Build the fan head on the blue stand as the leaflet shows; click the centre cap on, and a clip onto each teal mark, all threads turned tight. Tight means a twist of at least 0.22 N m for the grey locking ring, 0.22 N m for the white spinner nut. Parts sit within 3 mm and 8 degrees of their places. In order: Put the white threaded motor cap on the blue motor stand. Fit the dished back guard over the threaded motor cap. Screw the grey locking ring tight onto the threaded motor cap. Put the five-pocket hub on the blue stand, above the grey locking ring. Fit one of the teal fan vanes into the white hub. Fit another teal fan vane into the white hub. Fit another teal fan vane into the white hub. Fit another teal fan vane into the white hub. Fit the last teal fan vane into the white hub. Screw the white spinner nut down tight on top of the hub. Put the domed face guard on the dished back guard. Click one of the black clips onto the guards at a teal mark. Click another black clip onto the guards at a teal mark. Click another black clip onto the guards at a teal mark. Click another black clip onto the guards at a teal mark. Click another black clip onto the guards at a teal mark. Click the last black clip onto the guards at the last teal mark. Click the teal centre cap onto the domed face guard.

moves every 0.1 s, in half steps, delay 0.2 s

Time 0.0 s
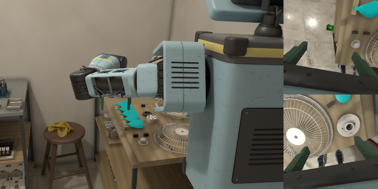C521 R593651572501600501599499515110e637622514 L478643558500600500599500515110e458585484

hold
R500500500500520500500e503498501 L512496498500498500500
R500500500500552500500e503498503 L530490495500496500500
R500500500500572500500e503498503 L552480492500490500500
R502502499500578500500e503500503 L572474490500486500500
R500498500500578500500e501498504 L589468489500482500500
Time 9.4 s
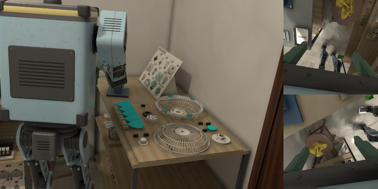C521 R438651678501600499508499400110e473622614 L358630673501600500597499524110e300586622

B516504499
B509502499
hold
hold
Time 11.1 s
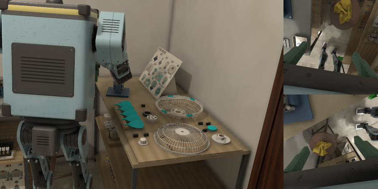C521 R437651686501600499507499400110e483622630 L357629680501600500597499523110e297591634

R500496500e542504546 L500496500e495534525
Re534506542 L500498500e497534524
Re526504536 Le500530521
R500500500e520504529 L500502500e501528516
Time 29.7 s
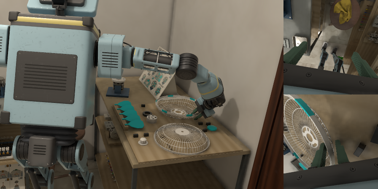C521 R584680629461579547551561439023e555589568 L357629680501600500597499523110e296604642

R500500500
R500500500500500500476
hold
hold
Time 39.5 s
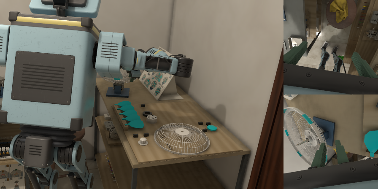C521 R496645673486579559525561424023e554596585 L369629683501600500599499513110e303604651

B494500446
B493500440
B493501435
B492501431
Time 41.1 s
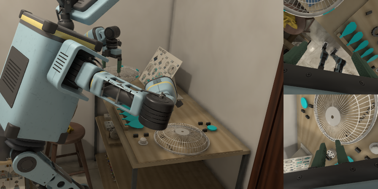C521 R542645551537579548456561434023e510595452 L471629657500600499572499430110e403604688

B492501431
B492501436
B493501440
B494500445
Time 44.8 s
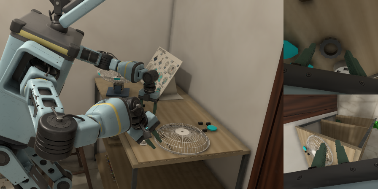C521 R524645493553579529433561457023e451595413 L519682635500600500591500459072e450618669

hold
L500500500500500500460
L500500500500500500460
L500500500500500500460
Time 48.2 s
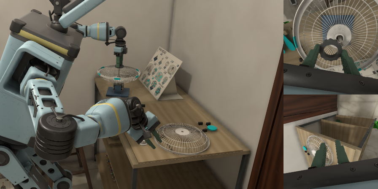C521 R523645493553579529433561457023e451596413 L468637715500600500519500598052e394582696

L490500516500498500500
L497500505
hold
hold
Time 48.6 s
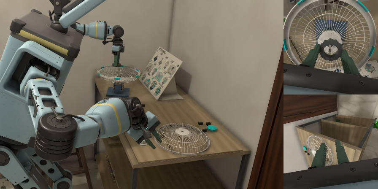C521 R524645493553579529433561457023e451596413 L466637719500600500515500599052e392581696

hold
L514512498
L526524496
L525534498
L515540500
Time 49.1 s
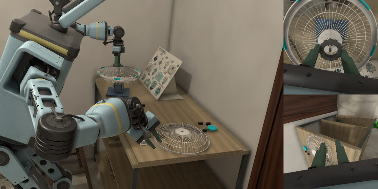C521 R524645493553579529433561457023e451596413 L469640719500600500515500599052e395583696

L506552498
L500558500
L500550500
L500534500
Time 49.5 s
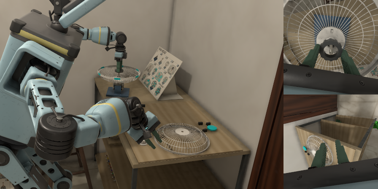C521 R524645493553579529433561457023e451596413 L470650719499600500515500599052e397586696

L500514500
L500504500
hold
hold
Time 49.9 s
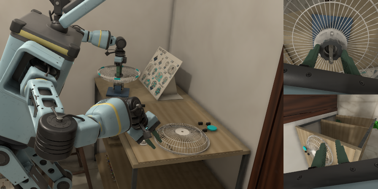C521 R524645493553579529433561457023e451596413 L470655719500600500515500599052e398587696

hold
L500500500
L500502500
L500504500
L500508500
L500510500
L500510500
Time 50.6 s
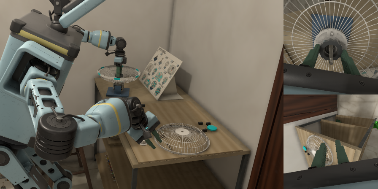C521 R524645493553579529433561457023e451596413 L470656719500600500515500599052e398587696

L500508500
hold
hold
hold
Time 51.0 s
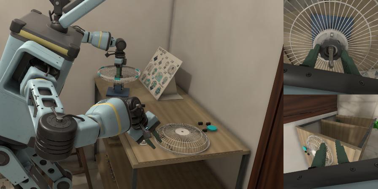C521 R524645493553579529433561457023e451596413 L470657719500600500515500599052e398588696

hold
L500502500500548500500
L499502498500596500500
L499502498502614499500
L500502500500616500500
L500502500500614500500
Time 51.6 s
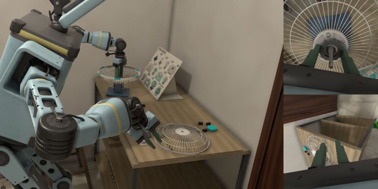C521 R524645493553579529433561457023e451596413 L470657719500600501558500582052e398587696

L500502500500614500500
L500502500500616500500
L500502500499616498500
L500502500499616498500
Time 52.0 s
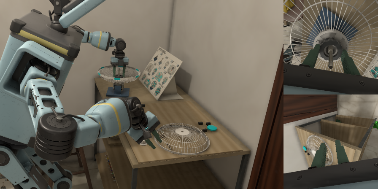C521 R524645493553579529433561457023e451596413 L470657718500600501600500509052e398587696

L500502500500616500500
L500502500500616500500
L500502500499614498500
L500500500499614498500
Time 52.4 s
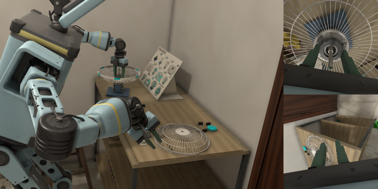C521 R524645493553579529433561457023e451596413 L470657719500600501562500422052e397587696

L500502500500614500500
L501502502498616501500
L503500501498616501500
L502502499500616500500
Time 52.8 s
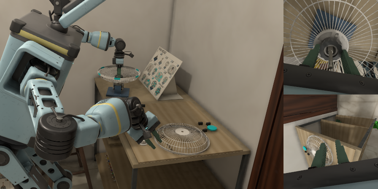C521 R524645493553579529433561457023e451596413 L470657719501600500492500400052e397587696

L502502499499616498500
L502500499499616498500
L502500499500616500500
L502500499500616500500
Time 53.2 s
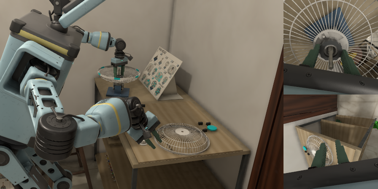C521 R524645493553579529433561457023e451596413 L470657719500600499412500452052e398588696

L502500499500614500500
L502500499500616500500e505498503
L502500499500616500500
L502500499500614500500
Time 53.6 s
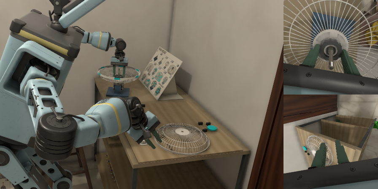C521 R523645493553579529433561457023e451596413 L470658719500600500403500526052e398588696

L502500499500608500514
L502500499500568500500
L500500500500524500500
hold
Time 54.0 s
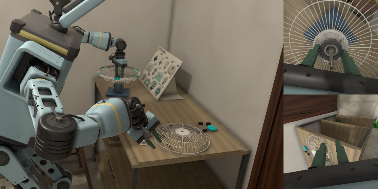C521 R524645493553579529433561457023e451596413 L471658718499600500451499587066e399588696

L498500501500492500500
L498500501500450500500
L500500500500406500500
L500500500500388500500
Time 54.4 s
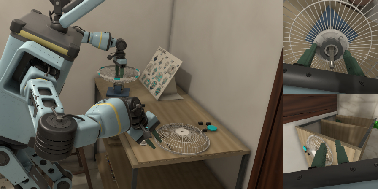C521 R524645493553579529433561457023e451596413 L470658718499600500449500586066e398588696

L500500500500384500500
L500500500500382500500
L500500500500382500500
L500500500500384500500
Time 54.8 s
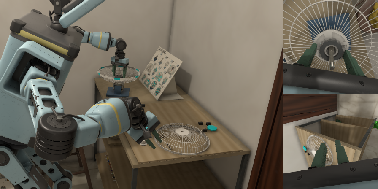C521 R524645493553579529433561457023e451596413 L470658719500600499402500519066e398588696

L500500500500384500500
L500500500500384500500
L500500500500382500500
L500500500498382501500
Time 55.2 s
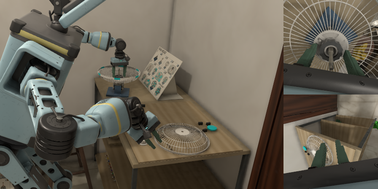C521 R524645493553579529433561457023e451596413 L470658718501600499423500436066e398588696

L500500500498384501500
L500500500501386502500
L500500500501386502500
L500500500500388500500
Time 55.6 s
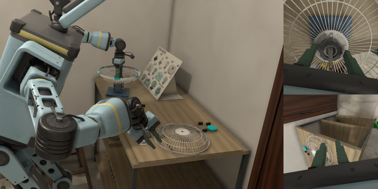C521 R524645493553579529433561457023e451596413 L470658719501600500500500400066e398588696

L500500500500390500500
L500500500500390500500
L500500500500388500500
L500500500500386500500
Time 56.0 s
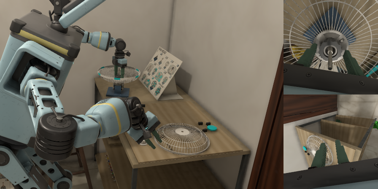C521 R524645493553579529433561457023e451596413 L470658719501600500575500434066e398588696

L500500500500384500500
L500500500500382500500
L500500500500384500500
L500500500500384500500
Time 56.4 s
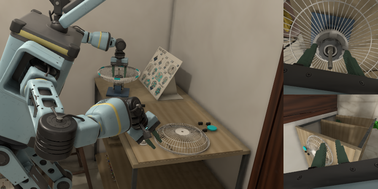C521 R524645493553579529433561457023e451596413 L470658719500600501599500515066e398588696

L498500501500382500500
L498500501500382500500e501494502
L500500500501384502460
L500498500500420500460
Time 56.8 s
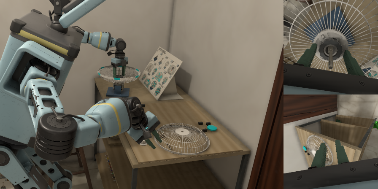C521 R524645493553579529433561457023e451595413 L470658719500600500551500586066e398588696

L497504499500466500460
L500500500500492500490
L500500500500500500490
L500500500500502500490
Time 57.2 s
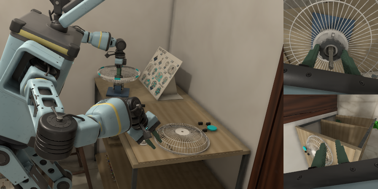C521 R524645493553579529433561457023e451595413 L470658719499600500505500600053e398588696

hold
hold
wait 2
L500500500500548500500
L500500500500598500500
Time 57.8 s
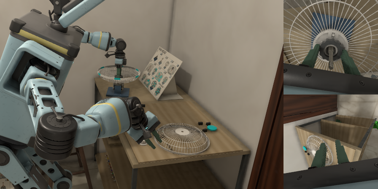C521 R524645493553579529433561457023e451595413 L470658719499600500506500600053e398588696

L500500500500616500500
L500500500500616500500
L500500500500616500500
L500500500499616498500
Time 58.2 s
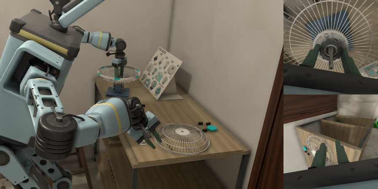C521 R524645493553579529433561457023e451595413 L470658719499600501569500573053e398588696

L500500500499616498500
L500502500500618500500
L502502499500616500500
L502502499500612500500
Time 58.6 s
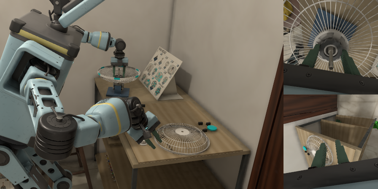C521 R524645493553579529433561457023e451595413 L470658718500600501600500494053e397587696

L502502499499612498500
L502502499497612499500
L502502499498612501500
L502502499500612500500
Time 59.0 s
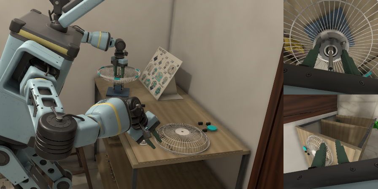C521 R523645493553579529433561457023e451595413 L470658719501600501561500421053e397587696

L502502499499614498500
L502502499497616499500
L502502499498616501500
L501502497500618500500
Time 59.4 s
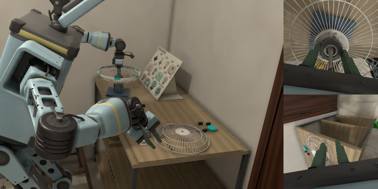C521 R523645493553579529433561457023e451595413 L470658719501600500480500402053e397588696

L501502497500618500500
L501502497498618501500
L501502497498616501500
L501502497500616500500
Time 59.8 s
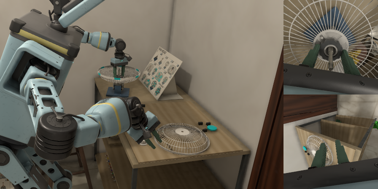C521 R524645493553579529433561457023e451595413 L470658719500600500407500464053e398588696

L499502498500618500500
L499502498498618501500
L499502498498618501500
L499502498500616500513
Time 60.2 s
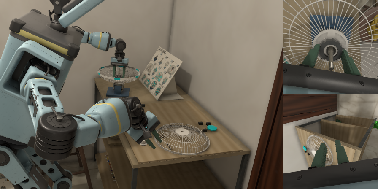C521 R524645493553579529433561457023e451595413 L470658719500600500408500539053e398588696

L499502498500582500500
L500500500500534500500
hold
hold
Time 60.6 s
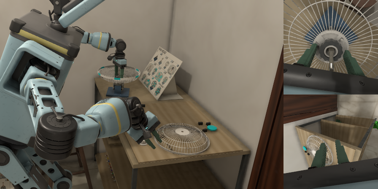C521 R524645493553579529433561457023e451595413 L470658718499600500454500589066e398589696

L500498500500464500500
L500498500500416500500
L500498500501390502500
L500498500501384502500
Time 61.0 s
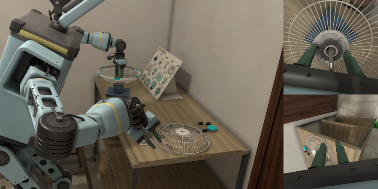C521 R524645493553579529433561457023e451595413 L470658718500600500439500579066e398589696

L500500500500384500500
L500502500500382500500
L500500500500382500500
L500500500500384500500
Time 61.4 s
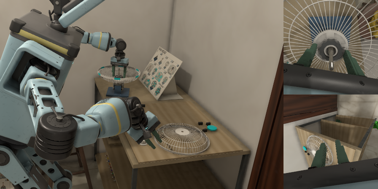C521 R524645493553579529433561457023e451595413 L470658719500600499400500504066e398589696

L500500500500382500500
L500500500500384500500
L500500500500384500500
L500500500500382500500
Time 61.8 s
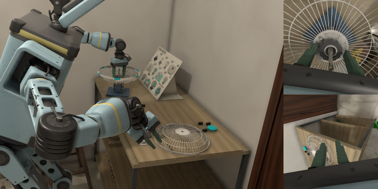C521 R524645493553579529433561457023e451595413 L470658718501600499434500425066e397588696

L500500500500384500500
L500500500500388500500
L500500500500388500500
L500500500498388501500
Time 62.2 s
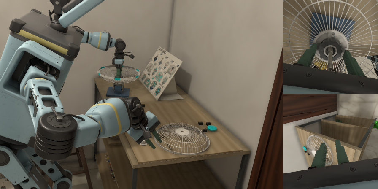C521 R524645493553579529433561457023e451595413 L470658718501600500515500401066e397588696

L500500500498388501500
L500500500500390500500e503494503
L500500500501388502500
L501498502500380500500
